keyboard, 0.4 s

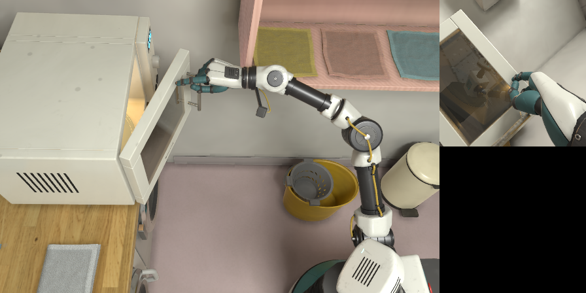R -31 796 671, -73 66 18, -69 -72 -13, 0, tips 33 78 94, 29 110 122, 6 40 64, -10 38 59, -22 37 55. Camera 1933, 4 86 51, 100 -5 0

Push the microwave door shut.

> a52 f9 s1 k13 e1 j5
